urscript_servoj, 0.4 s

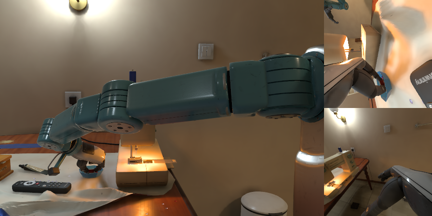R joints 73 44 -33 140 -113 84 -82, 446 -74 273, -3 74 -67, 100 -3 -9, 96, tips 15 -12 123, 21 106 124, 4 106 125. L joints 87 64 -107 32 -5 66 20, 585 588 23, 69 9 -72, -12 99 1, 7, tips 15 -31 124, 15 -61 125, 7 -45 63. Torso joints 187. Camera -355 522 359, 98 -17 -14, -17 -99 1
servoj([1.2701, 0.7708, -0.5837, 2.4390, -1.9657, 1.4746, -1.4226]) # right
rq_move(0) # right
set_thumb([0.015, -0.012, 0.123]) # right
set_index([0.021, 0.106, 0.124]) # right
set_middle([0.004, 0.106, 0.125]) # right
servoj([1.5202, 1.1211, -1.8658, 0.5576, -0.0959, 1.1566, 0.3432]) # left
rq_move(237) # left
set_thumb([0.015, -0.031, 0.124]) # left
set_index([0.015, -0.061, 0.125]) # left
set_middle([0.007, -0.045, 0.063]) # left
set_torso([0.187])

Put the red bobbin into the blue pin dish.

rq_move(227) # left
set_thumb([0.015, -0.029, 0.124]) # left
set_index([0.015, -0.064, 0.125]) # left
